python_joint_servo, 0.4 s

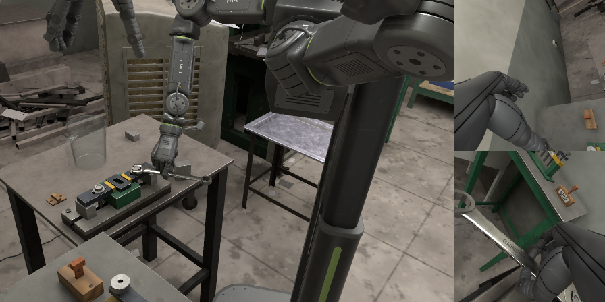R joints 87 16 -146 101 -32 -6 108, 371 -14 870, 1 2 -100, 4 100 2, 6, tips 14 26 90, 15 51 91, 5 37 53, -8 35 47, -18 35 43. L joints 48 127 -21 117 121 -69 11, 333 423 1381, 0 0 -100, -100 0 0, 81, tips 13 10 103, 18 -89 104, 3 -90 105, -11 -90 102, -24 -88 86. Torso joints 865. Base. Camera 107 901 1548, 10 -85 -52, -98 -16 8
right.servo_j([1.522, 0.284, -2.541, 1.767, -0.565, -0.112, 1.894])
right.gripper.move(0.006)
right.move_thumb(0.014, 0.026, 0.090)
right.move_index(0.015, 0.051, 0.091)
right.move_middle(0.005, 0.037, 0.053)
right.move_ring(-0.008, 0.035, 0.047)
right.move_little(-0.018, 0.035, 0.043)
left.servo_j([0.835, 2.216, -0.364, 2.040, 2.112, -1.204, 0.184])
left.gripper.move(0.081)
left.move_thumb(0.013, 0.010, 0.103)
left.move_index(0.018, -0.089, 0.104)
left.move_middle(0.003, -0.090, 0.105)
left.move_ring(-0.011, -0.090, 0.102)
left.move_little(-0.024, -0.088, 0.086)
torso.move(0.865)
base.move(0.000, 0.000, 0.000)

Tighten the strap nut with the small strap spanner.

right.servo_j([1.537, 0.196, -2.568, 1.806, -0.281, -0.321, 1.856])
right.gripper.move(0.000)
right.move_thumb(0.017, 0.048, 0.077)
right.move_index(0.019, 0.033, 0.078)
right.move_ring(-0.008, 0.035, 0.048)
right.move_little(-0.018, 0.035, 0.042)
left.servo_j([0.835, 2.215, -0.364, 2.037, 2.113, -1.205, 0.182])
